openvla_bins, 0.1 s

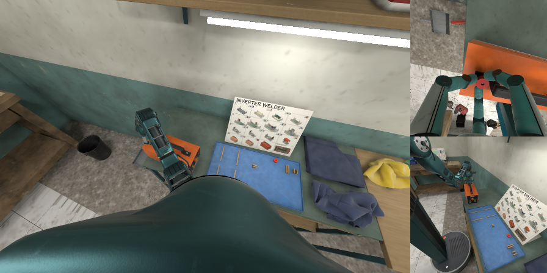R -295 10 771, 0 54 84, 79 52 -33, 20, tips 0 -12 148, 18 10 151, -19 11 152. Base. Camera 804, 0 -54 -84

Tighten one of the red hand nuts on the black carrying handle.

127 129 127 128 108 97 54 128 126 129 131 129 129 126 130 129 128 128 128
